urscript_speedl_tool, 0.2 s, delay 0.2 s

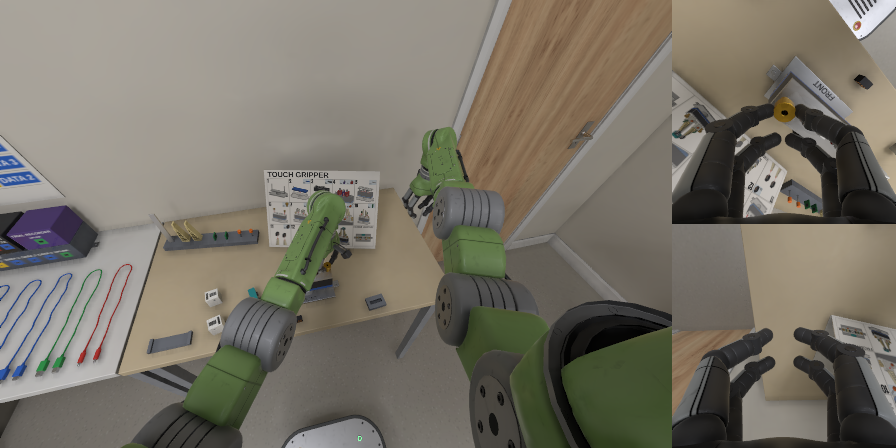R 280 612 621, 0 100 1, -98 1 -22, 22, tips 18 -19 146, 18 19 147, -18 19 146, -18 -19 146. L -41 679 456, -7 100 6, -63 0 -78, 19, tips 18 17 147, 18 -17 147, -18 -10 144, -18 9 144. Base. Camera 813, 0 74 67, 100 0 0

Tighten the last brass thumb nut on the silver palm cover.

speedl(in_tool([0.000, 0.000, 0.000, 0.00, 0.00, 0.00]), a=5) # right
rq_move(211) # right
set_thumb([0.000, 0.000, 0.000]) # right
set_index([0.000, 0.000, 0.000]) # right
set_middle([0.000, 0.000, 0.000]) # right
set_ring([0.000, 0.000, 0.000]) # right
speedl(in_tool([0.006, -0.034, -0.004, 0.18, -0.01, 2.05]), a=5) # left
rq_move(247) # left
set_thumb([0.000, 0.015, 0.004]) # left
set_index([0.000, -0.019, 0.010]) # left
set_middle([0.000, -0.018, 0.010]) # left
set_ring([0.000, 0.019, 0.006]) # left
set_base([0.000, 0.000, 0.00])
